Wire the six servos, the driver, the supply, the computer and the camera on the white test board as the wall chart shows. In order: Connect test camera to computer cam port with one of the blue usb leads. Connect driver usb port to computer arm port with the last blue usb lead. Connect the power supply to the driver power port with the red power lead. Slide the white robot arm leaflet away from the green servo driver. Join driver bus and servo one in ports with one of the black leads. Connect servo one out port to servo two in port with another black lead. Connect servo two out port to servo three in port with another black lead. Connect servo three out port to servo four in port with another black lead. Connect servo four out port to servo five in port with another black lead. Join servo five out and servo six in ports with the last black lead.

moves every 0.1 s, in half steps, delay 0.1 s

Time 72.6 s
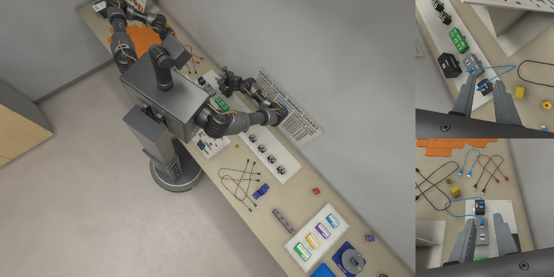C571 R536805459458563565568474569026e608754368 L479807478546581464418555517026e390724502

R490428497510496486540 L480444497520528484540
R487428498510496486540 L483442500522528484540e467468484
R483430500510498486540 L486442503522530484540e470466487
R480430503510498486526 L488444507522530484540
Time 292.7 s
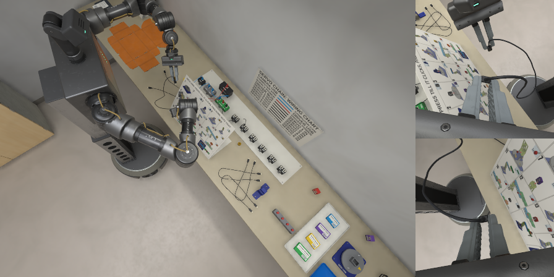C571 R473797386470590533589514543012e493731303 L472768421510574434402518506012e428726517

R529500475501502504500 L531534497510472526500
R530500476503502503500 L531536497510472526500
R528502477503502503500 L532538499511472524500
R528502477501502504500 L530538500511472524500
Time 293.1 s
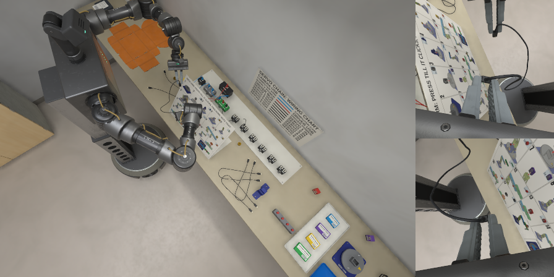C571 R479797381469589534590516542012e490730298 L478775420507580440401498487012e433726510

R527502475501502504500 L530540500512470521500
R526502478503502503500 L530542500512470521500
R523502481503502501500e493494486 L526536501511474517500
R518502485501502502500e495494491 L520526501509480514500
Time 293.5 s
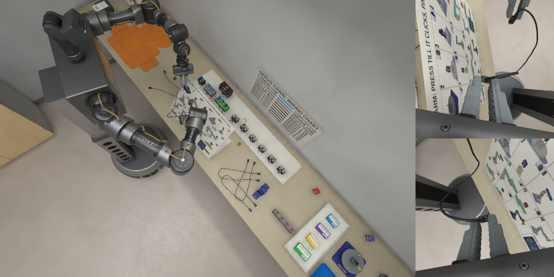C571 R485798376467587536590517541012e488730294 L484783421505585448407485467012e438726501

R509500490e495494493 L511516500505488507500
R503500497
L499500503
hold
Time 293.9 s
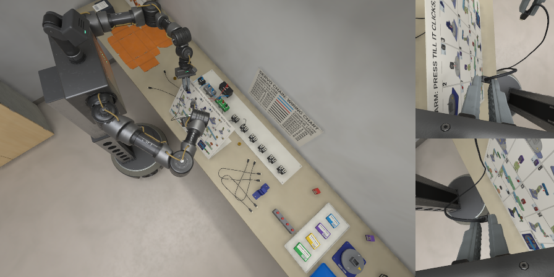C571 R487798374466587536590518540012e487729293 L486786421505587451410482459012e439727497

hold
hold
hold
hold
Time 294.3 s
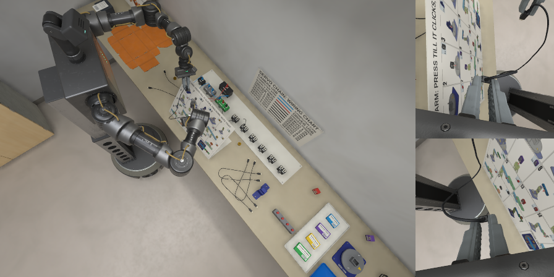C571 R487798374466587536590518540012e488729293 L486786421505587451410482459012e439727498

hold
hold
hold
hold
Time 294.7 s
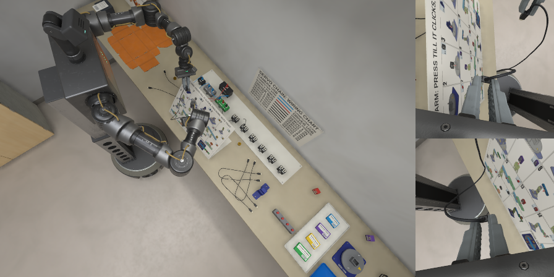C571 R487798375466587536590518540012e488729293 L486786421505587451410482459012e439727498

B499500496
B495500485
B490500470
R496498495502500499500 L498498494 B486501456
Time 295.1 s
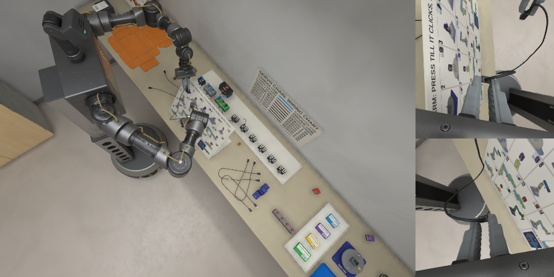C571 R486798372467587537591518538012e485729291 L486786418504587450409482462012e440727496

B482501445
L497498491 B479501434
R497500497 B477502428
B475502422
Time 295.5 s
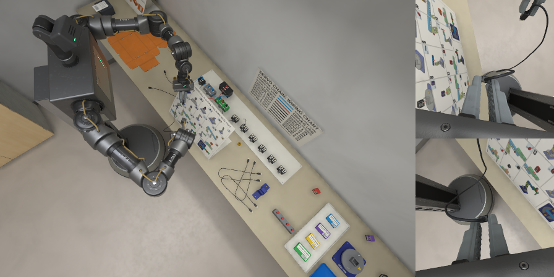C571 R473798348474587543596518523012e462729271 L481786393496587451404482477012e448727481

R498500501 B474502422
L496498501 B475502424
B476502427
B478502432
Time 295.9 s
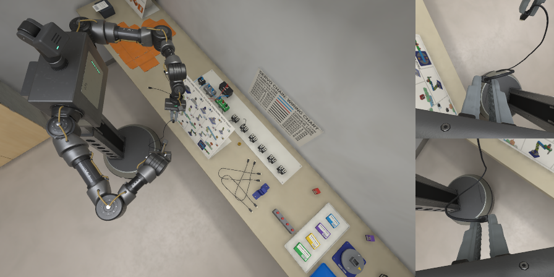C571 R450798321484587547598517501012e422729249 L468786364485587453402482499012e456727456

B481501442
B485501454
R504500505 B489501465
L504500505 B493500479
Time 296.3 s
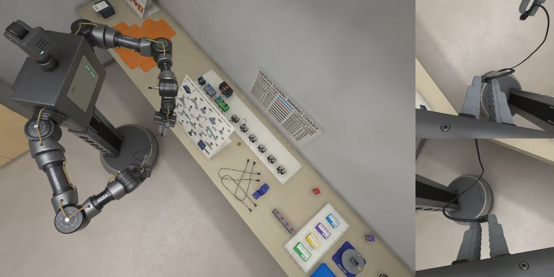C571 R430798306492587549597517485012e389729238 L455786345478587456403482515012e458727437

R506500504 L504500505
hold
hold
hold
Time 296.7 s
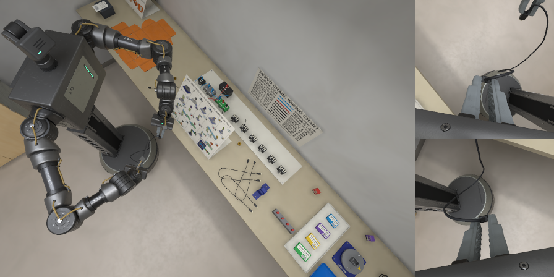C571 R428798305493587549597517483012e382729237 L453786343477587456403482517012e458727433

L498500501
hold
hold
hold
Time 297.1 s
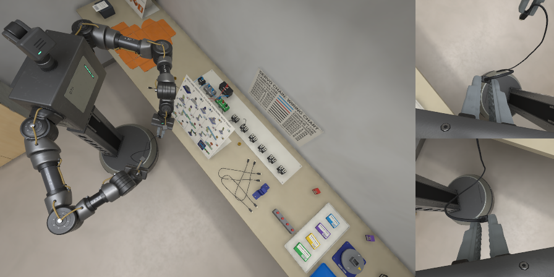C571 R428798305493587549597517483012e382729237 L453786343476587456403482517012e458727433

hold
B501500499
B505500494
B514500484
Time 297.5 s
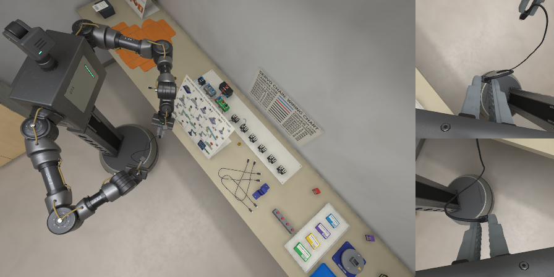C571 R428798305493587549597517483012e382729237 L453786343476587456403482517012e458727433

B524499472
B533499461
R506504494 L506504494 B542498451
B550497443
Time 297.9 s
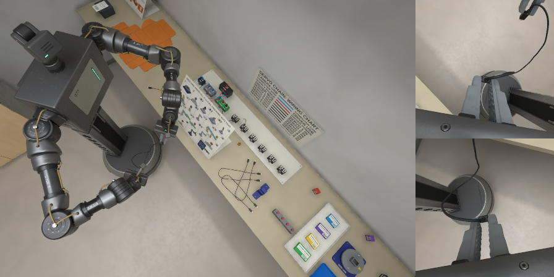C571 R430798295498587549595517474012e380729232 L459786332473587458405482525012e469727423

B556497434
L499500496 B561496430
B565495425
B569495421
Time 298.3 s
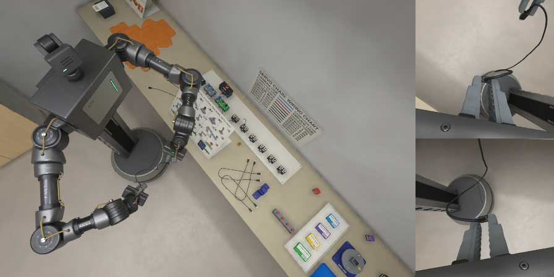C571 R433798272507587549588517457012e372729221 L468786303465587464412482543012e494727392

R499502496 L501502496 B570495421
B569495422
R497500499 B567495422
B565495425
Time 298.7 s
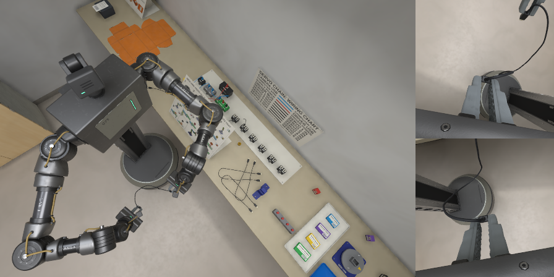C571 R432798245518587546576518438012e360729209 L473786266458587474424482562012e518727348

B560496432
B555496439
B548497446
B540498455
